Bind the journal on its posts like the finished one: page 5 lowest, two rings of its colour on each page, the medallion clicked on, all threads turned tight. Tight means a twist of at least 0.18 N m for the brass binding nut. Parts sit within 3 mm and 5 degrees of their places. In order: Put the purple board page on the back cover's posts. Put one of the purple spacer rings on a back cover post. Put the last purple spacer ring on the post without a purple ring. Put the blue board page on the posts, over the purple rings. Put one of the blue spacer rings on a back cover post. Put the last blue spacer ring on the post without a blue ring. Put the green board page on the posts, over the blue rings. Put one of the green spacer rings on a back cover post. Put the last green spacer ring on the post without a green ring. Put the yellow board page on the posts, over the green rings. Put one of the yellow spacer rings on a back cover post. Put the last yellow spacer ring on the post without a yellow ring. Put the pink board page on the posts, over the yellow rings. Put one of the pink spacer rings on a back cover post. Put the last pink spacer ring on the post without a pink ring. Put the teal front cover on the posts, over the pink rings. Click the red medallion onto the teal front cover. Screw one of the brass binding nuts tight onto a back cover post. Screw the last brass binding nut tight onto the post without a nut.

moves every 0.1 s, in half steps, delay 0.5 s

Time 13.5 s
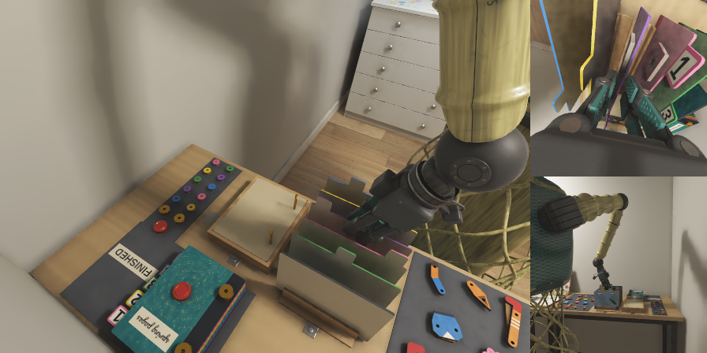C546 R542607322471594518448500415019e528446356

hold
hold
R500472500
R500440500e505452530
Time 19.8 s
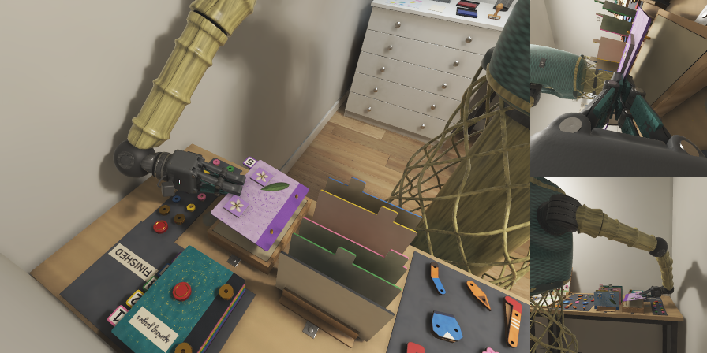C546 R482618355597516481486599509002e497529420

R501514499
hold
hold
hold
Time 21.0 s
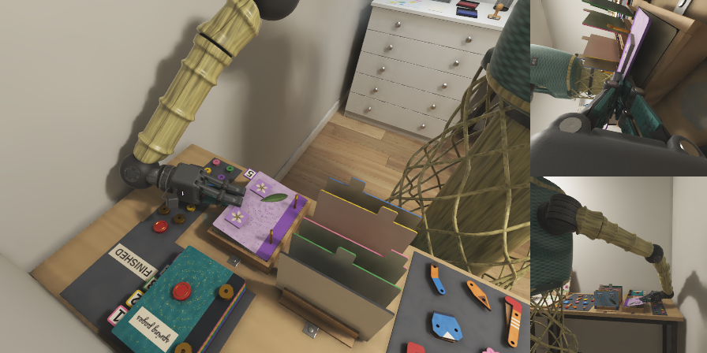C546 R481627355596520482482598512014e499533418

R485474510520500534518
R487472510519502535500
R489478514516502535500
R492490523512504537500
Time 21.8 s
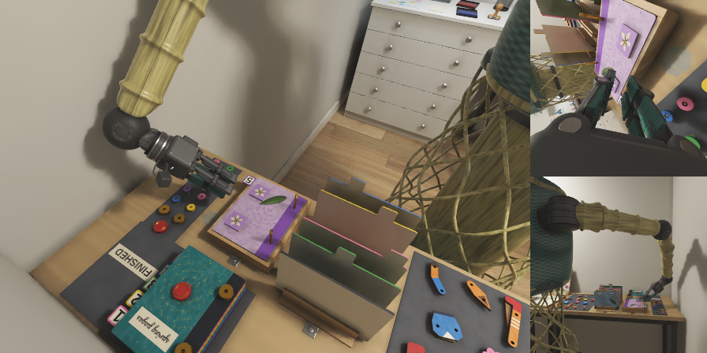C546 R474620360575566493441572536034e493496425

R493508533506506537500
R495508534508506538500e511438491
R493508533506506540500e514436474
R493508533505504538500
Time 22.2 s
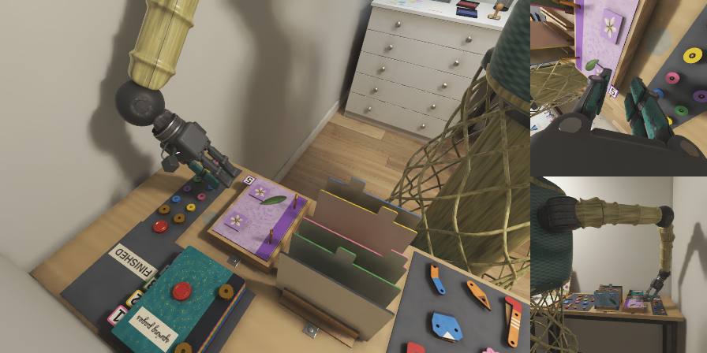C546 R473621367554584495425551543034e493480430

R493506533506504537500
R495504526506504531500
R496502518505504524500
R497502511503502514500
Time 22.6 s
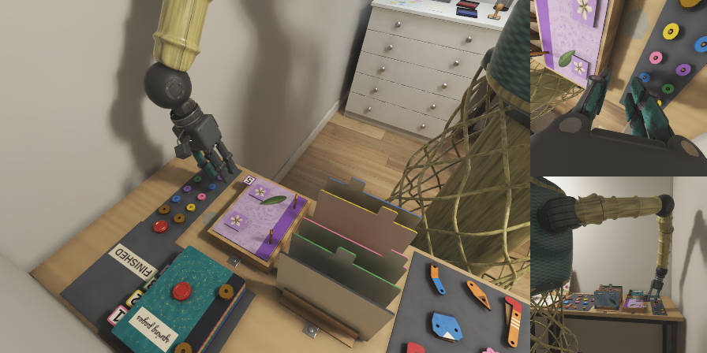C546 R471623374528596497416526548034e496466428

hold
hold
hold
hold
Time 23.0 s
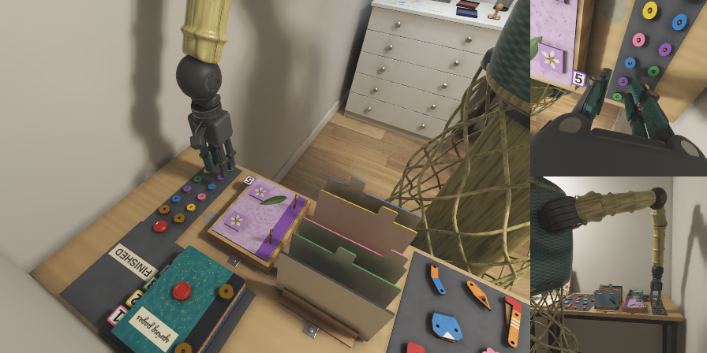C546 R470625380504600499414504551034e500456414

hold
hold
R500518500500502500493
R500536500
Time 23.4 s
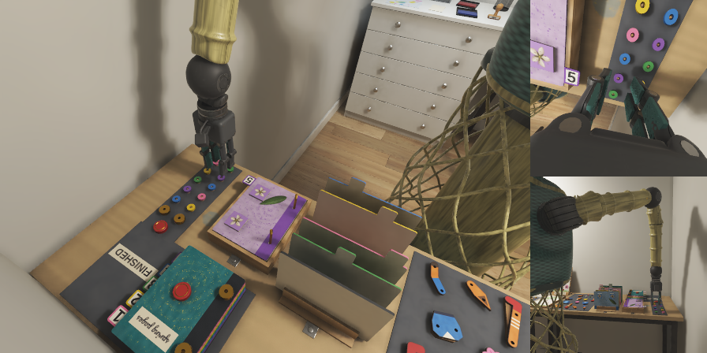C546 R469625381500600500414500552034e501455411

R501542499
R501536499
R503530500
R501524501
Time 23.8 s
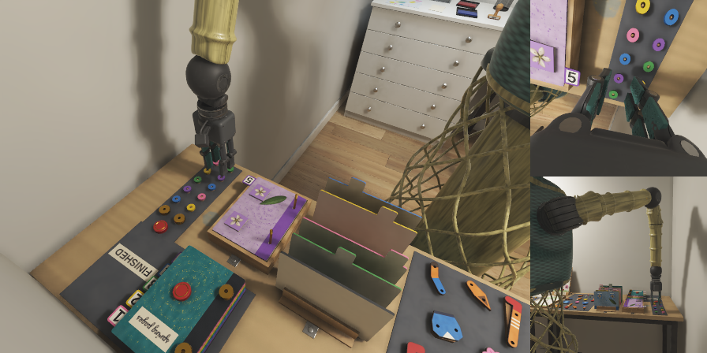C546 R469625381500600500414500552034e500456410

R500512500
hold
R501500499
R501500499500500500485
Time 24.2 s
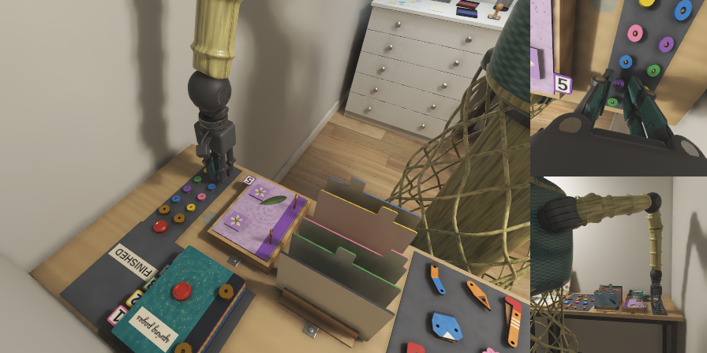C546 R469634381500600500415500552027e499463408

hold
hold
hold
hold
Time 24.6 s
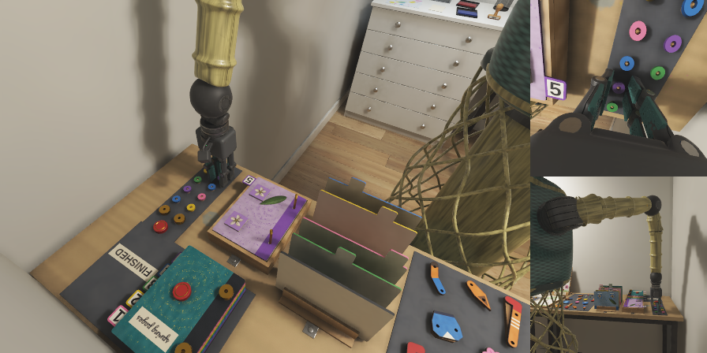C546 R470636381500600500415500552027e498465408

hold
R501472499
R507446496
R532438478
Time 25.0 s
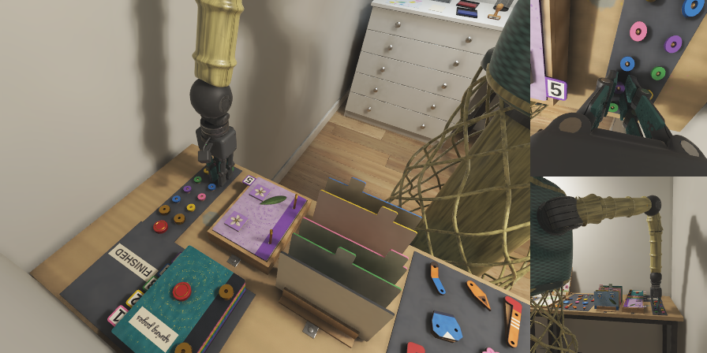C546 R470636381500600500415500552015e498465408

R560446461500500500500
R576454448
R581460442
R583462444
R583462447
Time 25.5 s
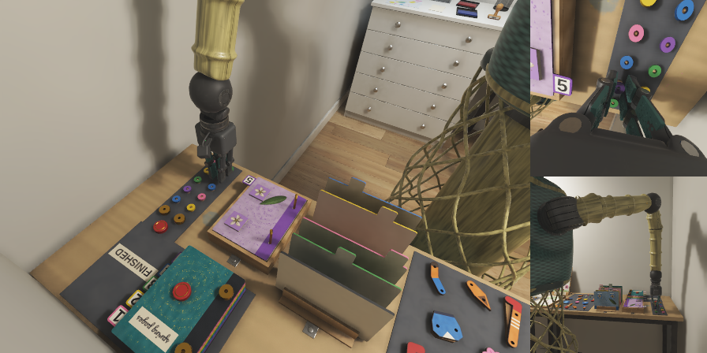C546 R471629380500600500415500552015e501456407

R583462447
R581464445
R577466450
R569470455
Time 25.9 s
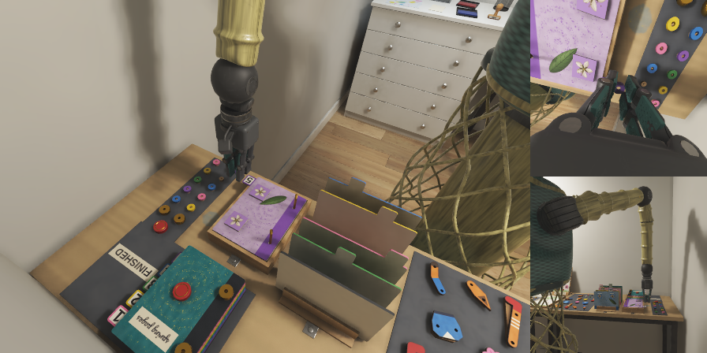C546 R487620369499600500415499552015e510444390

R552478467
R532486478
R515492490
R504498496
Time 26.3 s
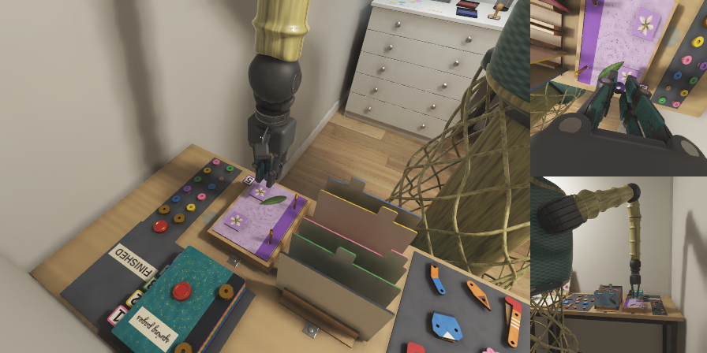C546 R505612358499600500415500552015e522435374

hold
hold
hold
hold
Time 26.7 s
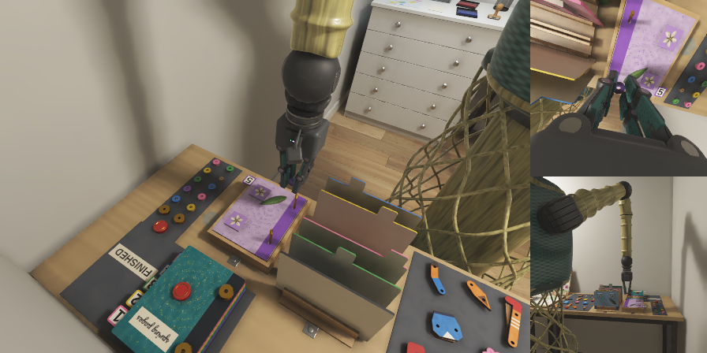C546 R515607352500600500415500552015e528431368

hold
R504522501
R509542503
R507544501
R504532501
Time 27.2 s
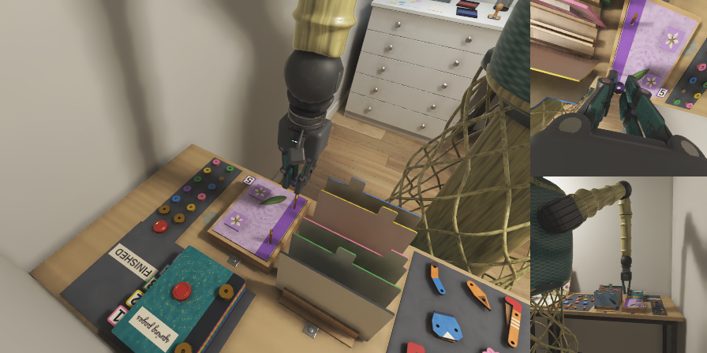C546 R515607351500600500415500552015e528432369

R501524501
R501520501
hold
R501504499
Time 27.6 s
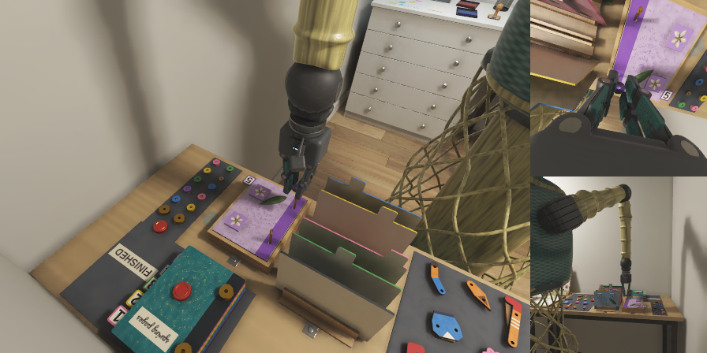C546 R516614352500600500415500552015e527437365

hold
hold
R500522500
R500546500
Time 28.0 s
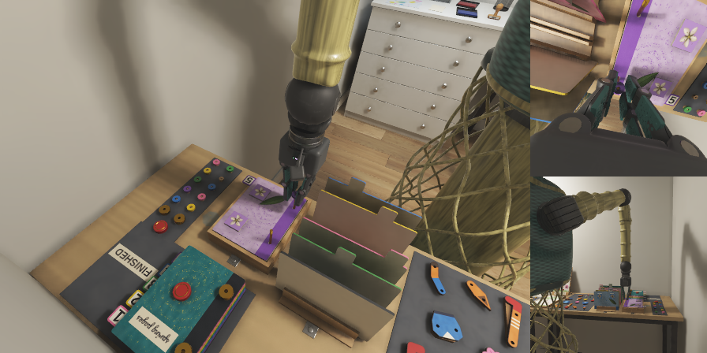C546 R516618352500600500415500552015e526441363

R500550500
R500538500
R500520500
R501506501500500500510
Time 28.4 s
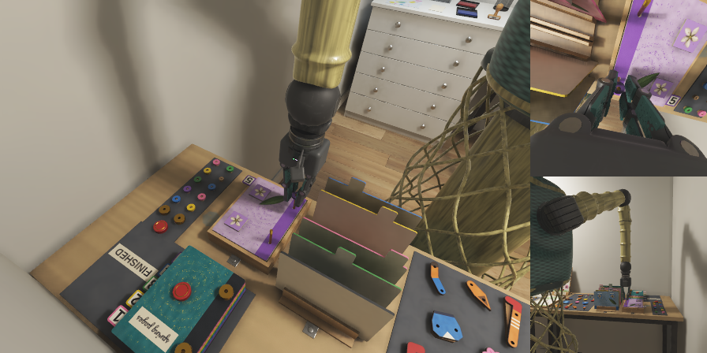C546 R516620352500600500415500552015e525443362

hold
hold
hold
hold
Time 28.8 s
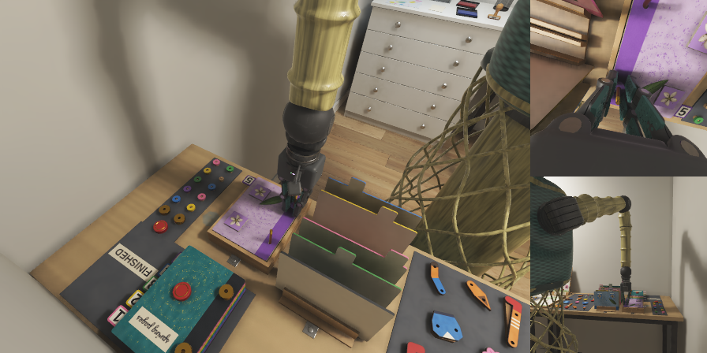C546 R516629352500600500415500552015e524451359

hold
R500474500
R497448500500500500509
R487430504
R472432509
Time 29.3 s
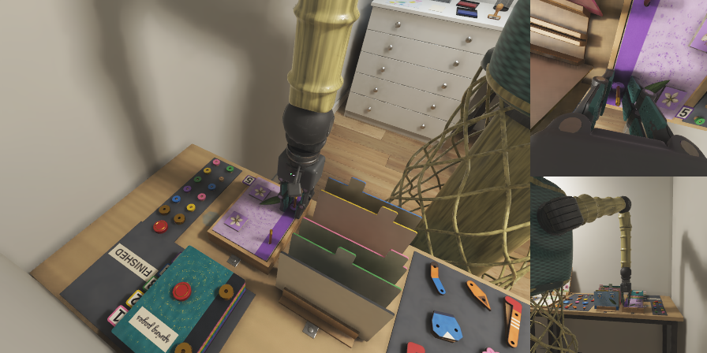C546 R516629352500600500415500552025e523451359

R442462516500500500500
R415498521
R404518527e442530580
R401520527e443534581
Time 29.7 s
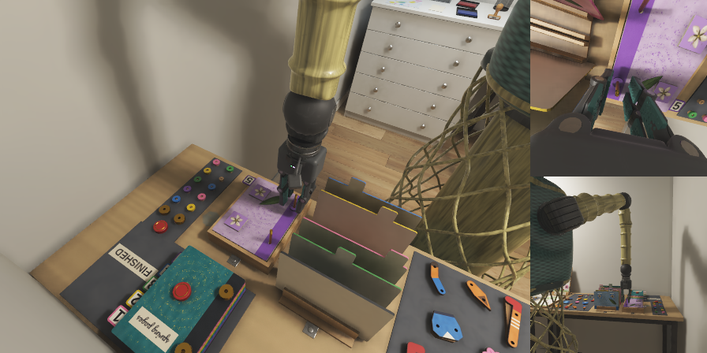C546 R515619352500600500415500552034e525442363

R406518528e449536576
R404514527e456538571
R404516527e460542567
R403518525e464544565
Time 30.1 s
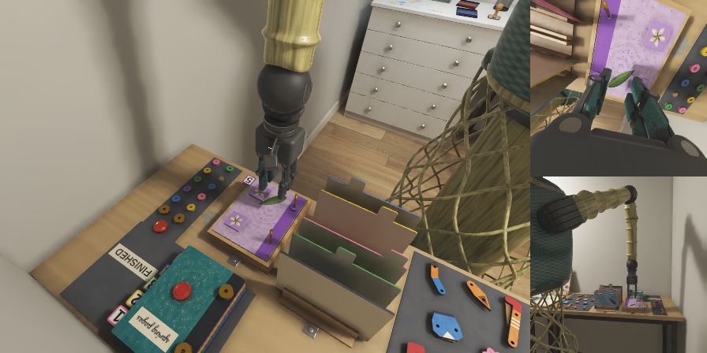C546 R499616356500600500415500552034e516441379

R406518525e467546563
R407516527
R413514524
R425514519
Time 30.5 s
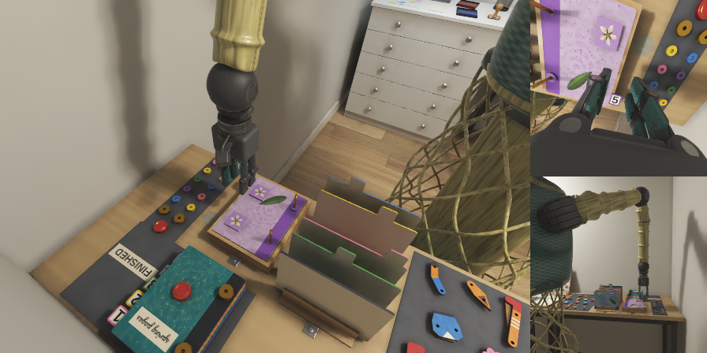C546 R478619362500600500415500552034e506450395

R444510515
R463506509
R482500502
hold
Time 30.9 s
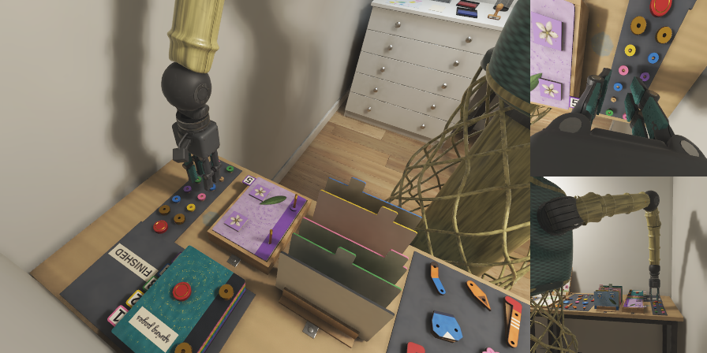C546 R458623368501600500415500552034e499460409

hold
hold
hold
R503518500500498500493
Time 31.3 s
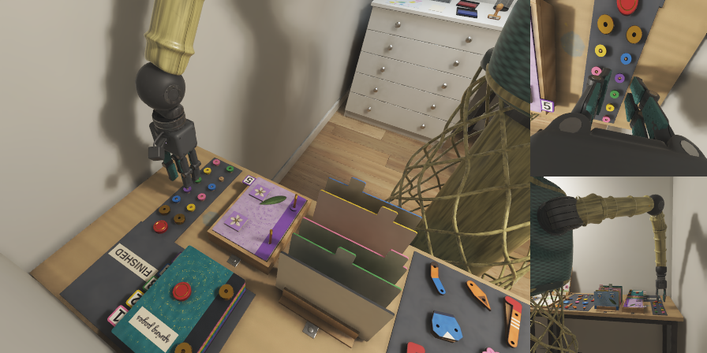C546 R449625370500600500415500552034e497466413

R503536500
R503542500
R499536499
R501530499
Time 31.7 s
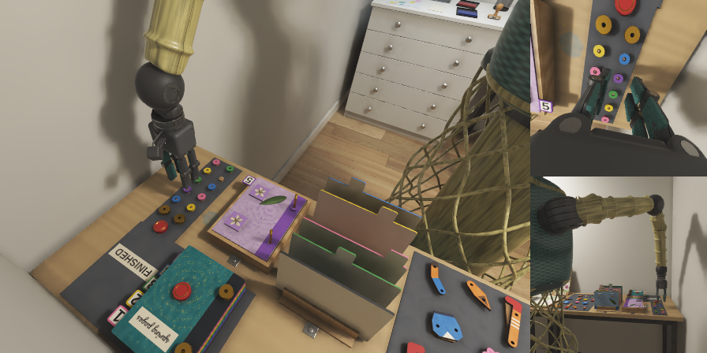C546 R449625370500600500415500552034e497465413

R501524499
hold
R500504500
hold
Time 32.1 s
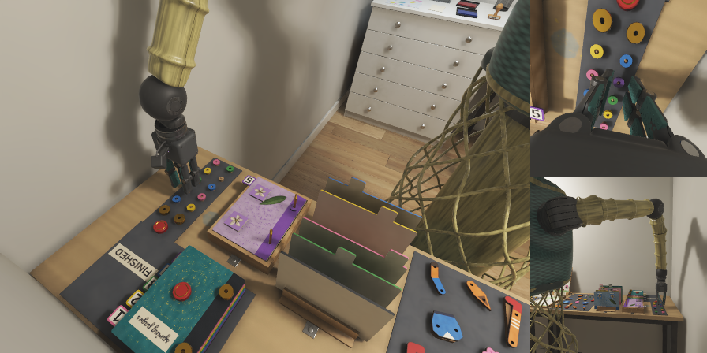C546 R449633370500600500414500552027e496472411

R503500500500500500485
hold
R500498500
hold
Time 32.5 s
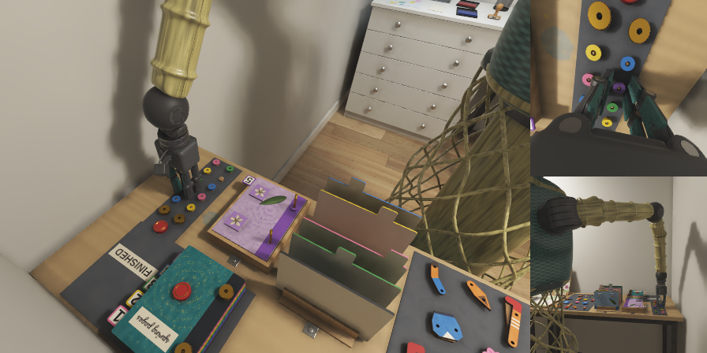C546 R449636370500600500414500552027e496475410

hold
R501500499500500500496
hold
hold
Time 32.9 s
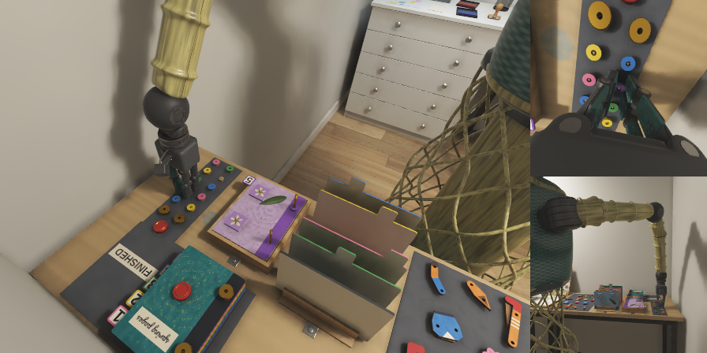C546 R449636370500600500414500552015e496475410

hold
R501472499
R508446494
R532440473
R560450453
R574460438
R580468435e529450436
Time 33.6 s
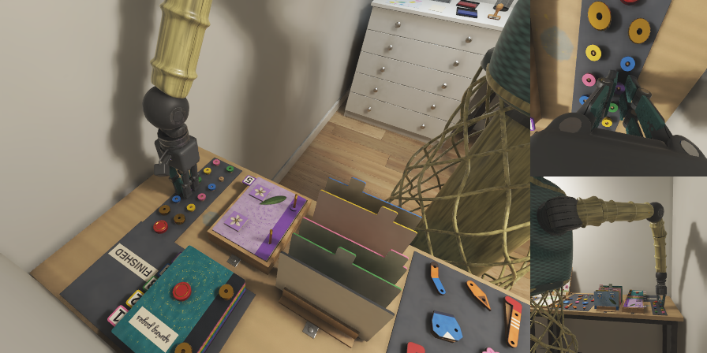C546 R449636370500600500414500552015e496473411

R581470437e530456437
R578470437500500500500e535456436
R580470438
R580470435
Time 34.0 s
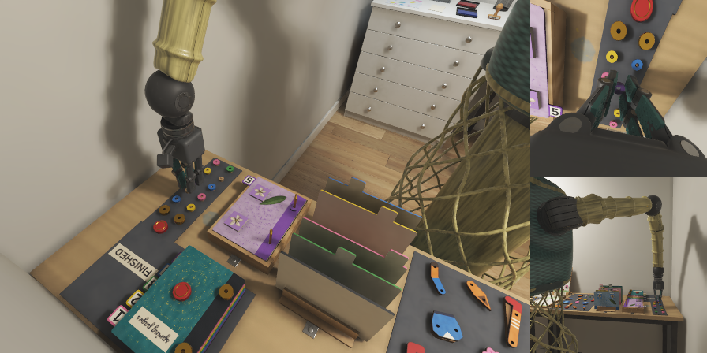C546 R457624363500600500414500552015e501460403

R580470435
R578470437
R573472440
R566476447
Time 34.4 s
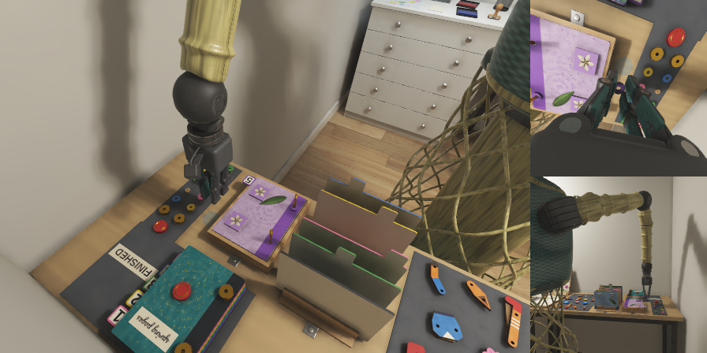C546 R475618350499600500414499552015e508450388

R549480461
R531488474
R515494487
hold
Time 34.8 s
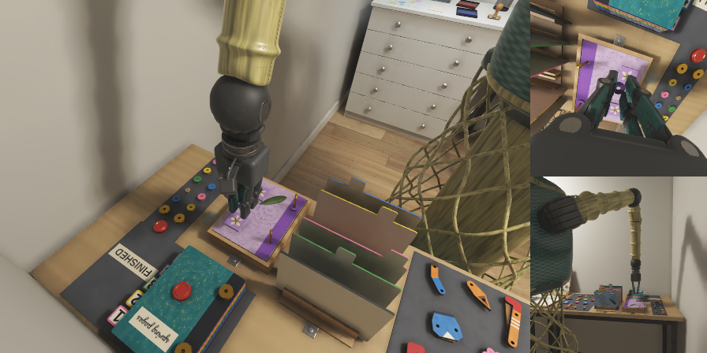C546 R492611336499600500414499552015e519442373

hold
hold
hold
hold
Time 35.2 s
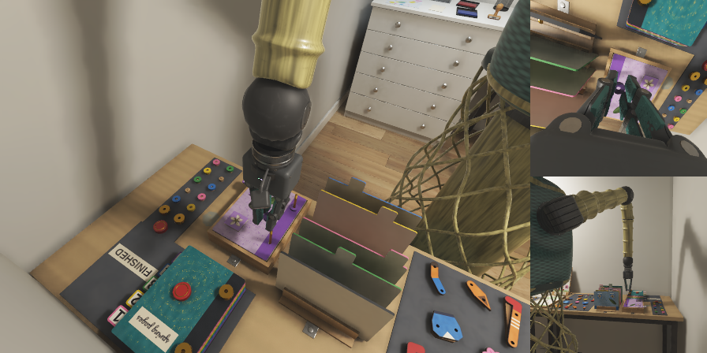C546 R501608328500600500414499552015e524439367

hold
R501522499
R504542499
R504544499
R501532499
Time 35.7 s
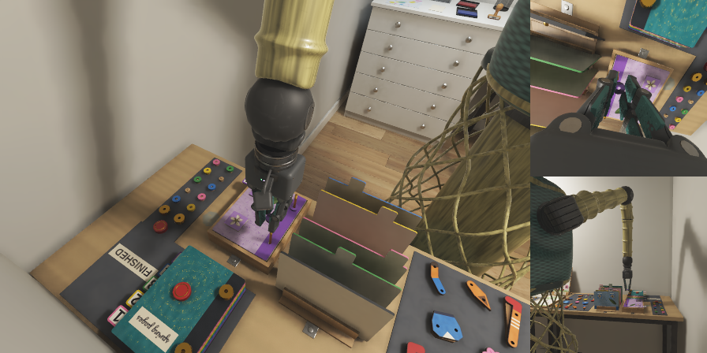C546 R501608328500600500414500552015e524439368

R501524499
R501518501
R500510500
R500504500
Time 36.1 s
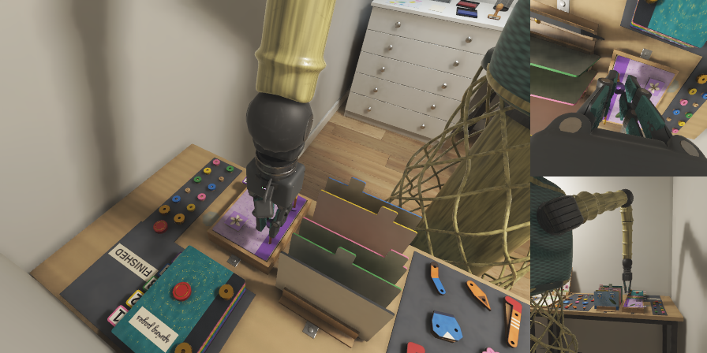C546 R502615328500600500414500552015e523444365

hold
hold
R501522501
R500544500
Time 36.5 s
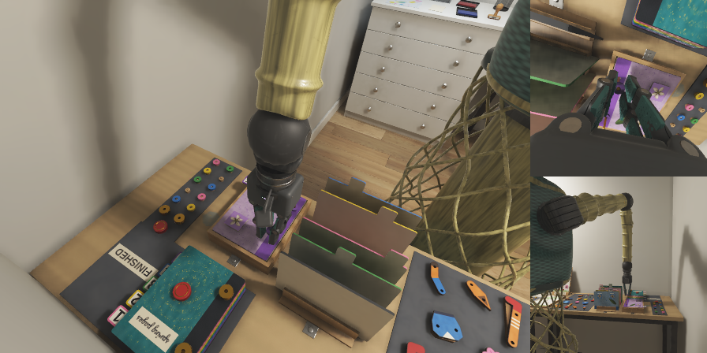C546 R502619328500600500414500552015e522448363

R500550500
R499538499
R501520499
R501506499500500500510
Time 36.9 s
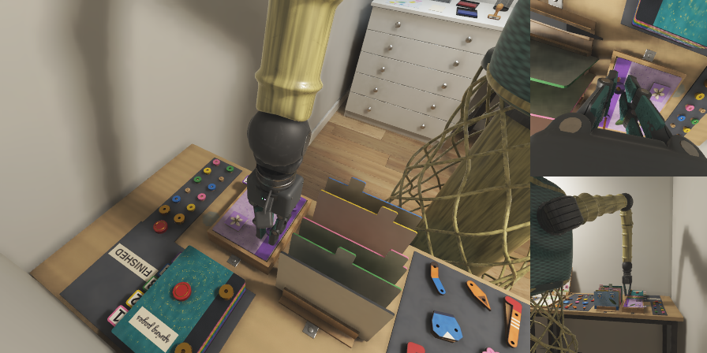C546 R502620328500600500414500552015e522449363

R501500501
hold
hold
hold
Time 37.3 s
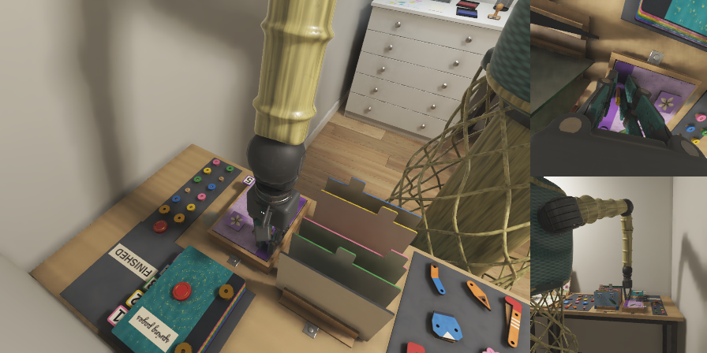C546 R502629328500600500414500552015e520457360

hold
R500470500
R501438499500500500511
R507412501501494501500e517424525
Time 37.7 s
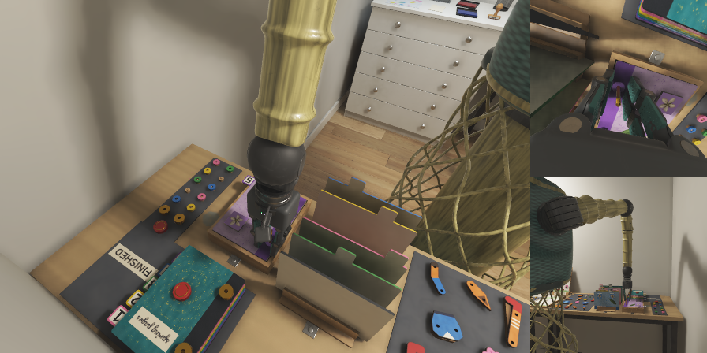C546 R502629328500600500414500552025e520457360

R518404504504486501500
R527408507507476501500
R535420507508466500500
R541428509510462501500
R541432509510462501500
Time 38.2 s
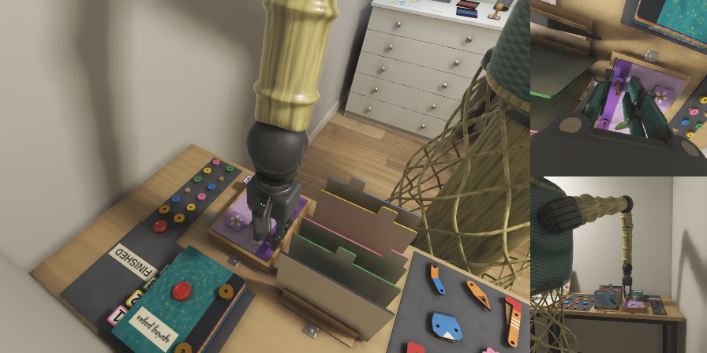C546 R503618328500600500413500550036e523447363

R543444508510462501500
R541458509510462501500
R541474509510464501500
R541484509510464501500
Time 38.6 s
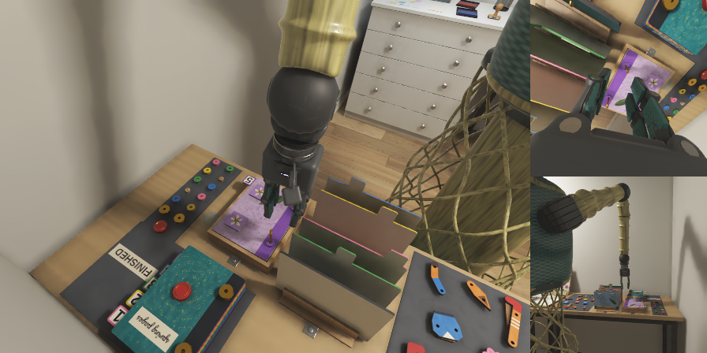C546 R509600330497600506405496529036e531430365

R541488509510462501500
R541486509510462501500
R541486509510464501500e539482480
R541486509509464503500e531484488
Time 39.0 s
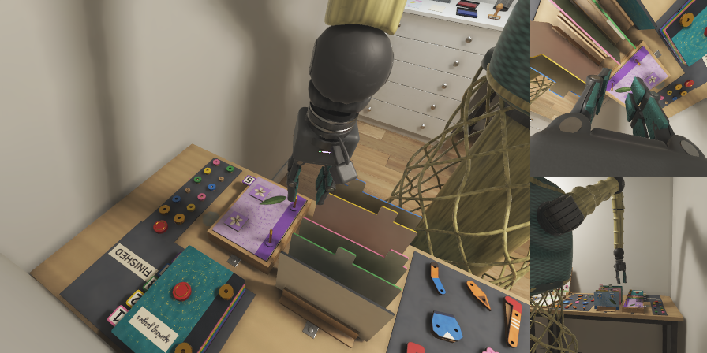C546 R518590332493599511400493501036e541420363

R541488512509462503500e516486501
R540488511510462501500e502488510
R540486511510464501500e495490517
R541486509508464500500e488492521
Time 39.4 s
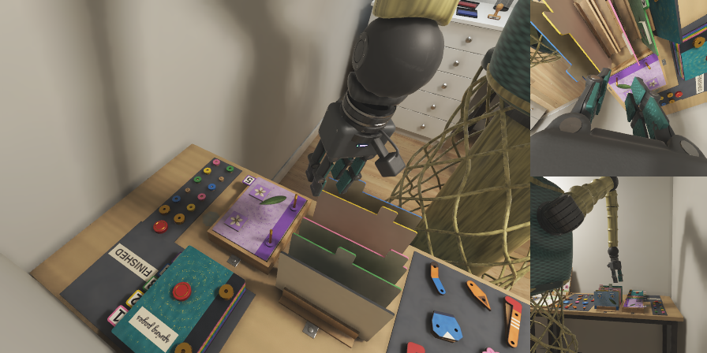C546 R527587334488598516404492473036e550416358

R541488509508464500500e479496524
R541488509510464501500e476500524
R541488509510462501500e485500519
R538488509509464503500e483502517
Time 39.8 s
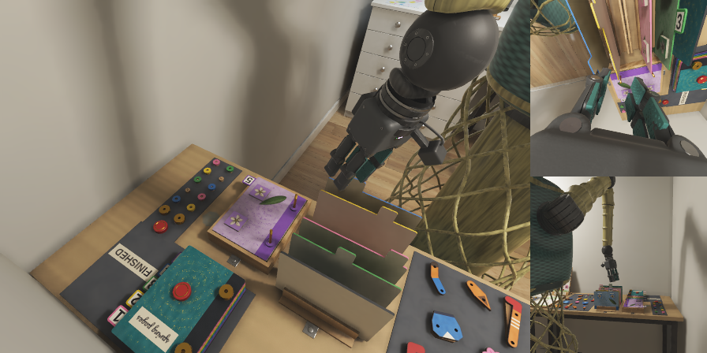C546 R536584337481596518415493447036e552413359

R534488508507470501500e492500509
R527492507506476500500e508496497
R514496503503486500500e513496493
Re504500496
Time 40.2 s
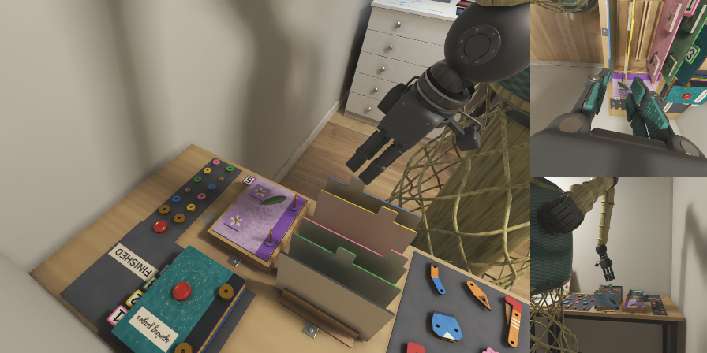C546 R545582339475595519434497425036e549412363

hold
hold
hold
hold
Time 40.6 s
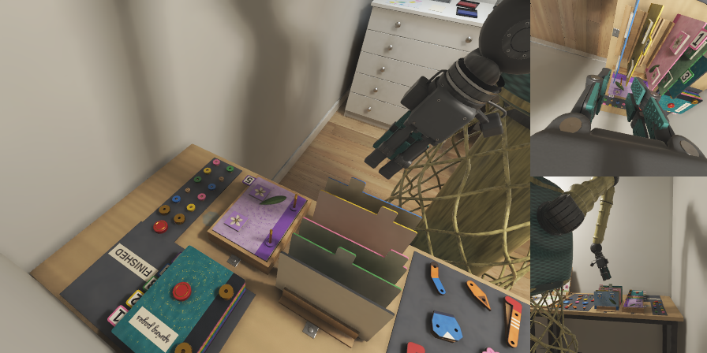C546 R550580340471594517448500415036e549411364

hold
R506528497501500501483e462538499
R510558496e446570481
R510576496e450582468
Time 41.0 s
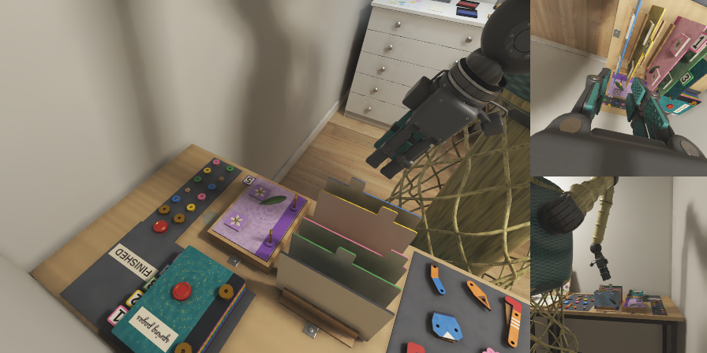C546 R550580340471594517448500415036e549411364

R510576496501500499500e443588478
R508572497e452584481
R504566501e467570476
R501554501499500501500e465564491
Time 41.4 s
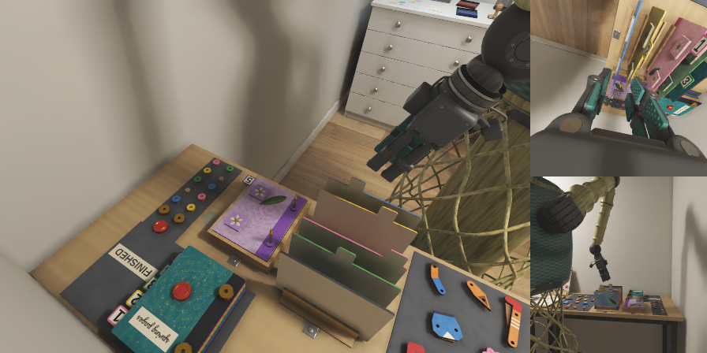C546 R552586340470594518448500415020e543419362

R501542499e453562510
R500524500e468538513
Re487512507
hold
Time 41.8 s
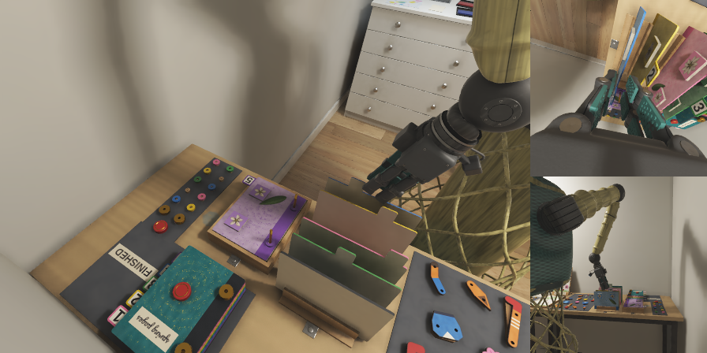C546 R553601339471594519448501415019e533436357

R503498497500500500481
hold
hold
hold
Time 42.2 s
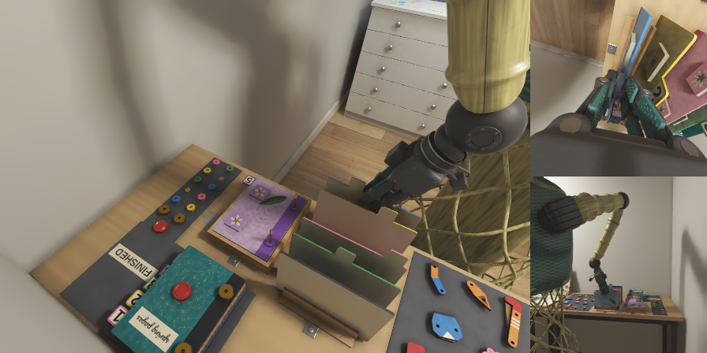C546 R552607339471594518448500415019e527445358

hold
hold
R501470501
R501438501
